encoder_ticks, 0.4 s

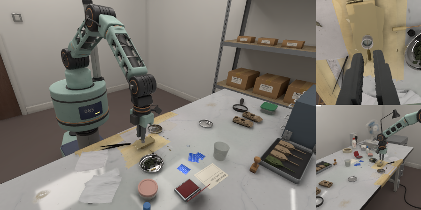R joints -5 52 -8 77 4 51 84, 690 -9 37, 0 -5 -100, 100 7 0, 13. Torso joints 35. Camera 1164 -354 484, -66 60 -44, 66 75 2
1992,2639,1960,2925,2093,2630,2998,13,35

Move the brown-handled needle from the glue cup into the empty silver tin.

2001,2651,1975,2925,2077,2617,3013,13,35
